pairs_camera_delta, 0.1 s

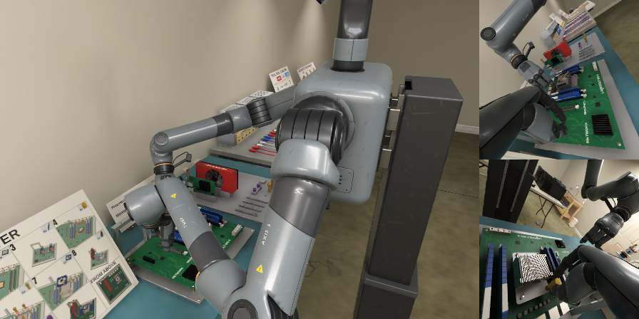R -208 179 1079, 2 93 37, 28 35 -89, 0, tips 17 35 123, 25 59 125, 6 45 63, -14 43 57. L -193 226 892, 0 90 43, 6 43 -90, 0, tips 17 -36 124, 24 -56 125, 6 -44 75, -13 -40 67. Base. Camera 702, 0 -90 -43

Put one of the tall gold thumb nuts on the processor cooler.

R: position x=+0 y=+1 z=+1 rotation rx=+0.1 ry=+0.0 rz=+0.1 grip=-1 thumb thumb_x=+4 thumb_y=+15 thumb_z=-5 index index_x=-1 index_y=-15 index_z=-6 middle middle_x=+0 middle_y=+0 middle_z=+0 ring ring_x=+0 ring_y=+0 ring_z=+0 | L: position x=+0 y=+0 z=+0 thumb thumb_x=+0 thumb_y=+0 thumb_z=+0 index index_x=+0 index_y=+0 index_z=+0 middle middle_x=+0 middle_y=+0 middle_z=+0 ring ring_x=+0 ring_y=+0 ring_z=+0 | base forward=+0 left=+0 turn_left=+0.0
